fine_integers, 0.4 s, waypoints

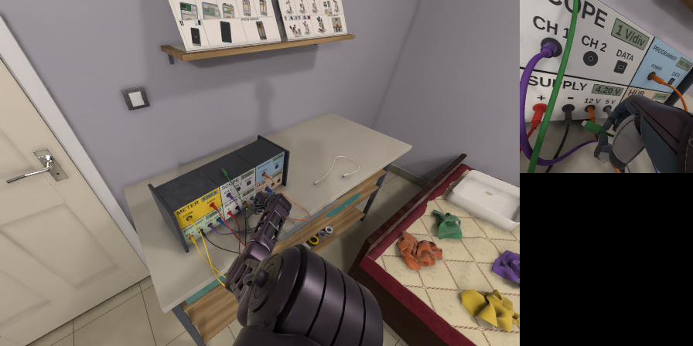R 335 -603 845, 39 5 -92, 46 -88 15, 3, tips 14 26 91, 16 45 92, 5 37 62, -8 34 56, -18 33 50. Base. Head -66 39. Camera 84 -82 1503, 31 -71 -63, -92 -40 0
33520,-60345,84519,29275,7643,6150,280,1415,2565,9067,1556,4544,9213,535,3666,6232,-829,3392,5560,-1790,3300,5003,0,0,0,-11592,6814

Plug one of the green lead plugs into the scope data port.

33516,-60344,84520,29285,7662,6145,0,1514,3245,8768,1703,3649,8750,536,3666,6132,-835,3324,5549,-1790,3285,4932,-4,-15,-2,-11592,6814
